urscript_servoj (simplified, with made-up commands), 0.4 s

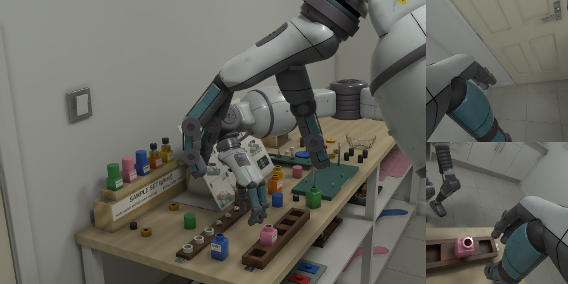R joints 113 56 -83 91 122 -85 -82, 689 -272 121, -1 -1 -100, -43 90 -1, 49, tips 21 23 153, 33 93 155, 9 93 155. L joints 117 55 -35 99 70 -112 29, 699 398 518, 0 0 -100, -100 0 0, 119, tips 21 14 152, 30 -130 154, 6 -130 154. Torso joints 397. Base. Camera 731 994 733, 4 -95 -31, -100 -3 -3
right: servoj([1.9659, 0.9743, -1.4521, 1.5853, 2.1296, -1.4897, -1.4280])
right: rq_move(150)
right: set_thumb([0.021, 0.023, 0.153])
right: set_index([0.033, 0.093, 0.155])
right: set_middle([0.009, 0.093, 0.155])
left: servoj([2.0389, 0.9584, -0.6108, 1.7246, 1.2212, -1.9531, 0.5102])
left: rq_move(0)
left: set_thumb([0.021, 0.014, 0.152])
left: set_index([0.030, -0.130, 0.154])
left: set_middle([0.006, -0.130, 0.154])
set_torso([0.397])
set_base([0.000, 0.000, 0.0000])

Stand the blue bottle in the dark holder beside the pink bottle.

right: servoj([1.9717, 1.0211, -1.4871, 1.6470, 1.9425, -1.0593, -0.7906])
left: servoj([2.0364, 0.9593, -0.6109, 1.7253, 1.2213, -1.9518, 0.5101])
set_torso([0.398])
